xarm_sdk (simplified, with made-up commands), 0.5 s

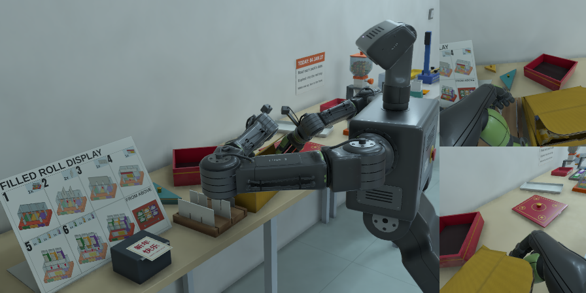R 480 -260 113, 59 29 -75, 30 -95 -13, 0, tips 15 39 124, 20 54 126, 4 53 124, -12 47 121, -28 49 109. L 473 14 182, 11 -46 -88, -98 -19 -3, 70, tips 15 -4 124, 21 -89 125, 4 -90 125, -12 -90 121, -27 -92 108. Base. Camera -207 1211 740, 50 -80 -34, -86 -52 -5
right.set_servo_cartesian([480.2, -260.1, 112.9, -170.1, -40.3, 11.2])
right.set_gripper_position(0)
right.move_thumb(15.0, 39.0, 124.1)
right.move_index(20.1, 53.6, 126.1)
right.move_middle(4.2, 53.0, 124.4)
right.move_ring(-12.2, 47.4, 121.3)
right.move_little(-28.0, 49.5, 109.3)
left.set_servo_cartesian([473.3, 13.7, 182.3, -178.2, -27.9, -79.9])
left.set_gripper_position(624)
left.move_thumb(15.4, -3.9, 124.3)
left.move_index(21.0, -89.1, 125.2)
left.move_middle(3.8, -89.7, 125.3)
left.move_ring(-12.3, -89.8, 121.4)
left.move_little(-27.5, -91.8, 108.3)
base.move(0.0, 0.0, 0.0)

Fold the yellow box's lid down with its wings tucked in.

right.set_servo_cartesian([480.1, -260.8, 110.9, -170.0, -40.0, 11.2])
right.set_gripper_position(1)
right.move_thumb(15.2, 52.5, 119.2)
right.move_index(19.6, 41.2, 121.2)
right.move_middle(4.3, 52.2, 123.6)
right.move_ring(-12.2, 47.5, 121.3)
right.move_little(-27.9, 49.4, 109.3)
left.set_servo_cartesian([442.6, -84.3, 224.1, -180.2, -18.7, -99.8])
left.move_thumb(15.4, -3.7, 124.3)
left.move_middle(4.6, -89.9, 124.9)
left.move_little(-27.4, -91.9, 108.4)
base.move(0.0, 0.1, 0.0)
